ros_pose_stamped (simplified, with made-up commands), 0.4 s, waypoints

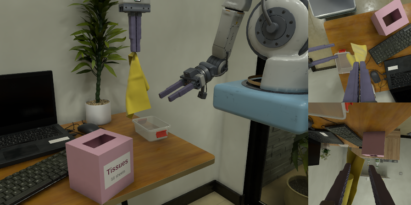R 676 135 929, 0 94 -34, -100 0 0, 39. L 691 243 1088, 0 0 -100, 10 99 0, 2. Camera 42 627 1134, 79 -55 -27, -57 -82 0
right_pose: {position: {x: 0.6763, y: 0.1347, z: 0.9289}, orientation: {x: -0.579, y: 0.579, z: 0.405, w: 0.406}}
right_gripper: {position: 0.0391}
left_pose: {position: {x: 0.6907, y: 0.2427, z: 1.0876}, orientation: {x: 0.052, y: 0.999, z: 0.002, w: 0.000}}
left_gripper: {position: 0.0017}

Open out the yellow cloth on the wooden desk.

right_pose: {position: {x: 0.6687, y: 0.1602, z: 0.9257}, orientation: {x: -0.579, y: 0.579, z: 0.404, w: 0.407}}
left_gripper: {position: 0.0000}
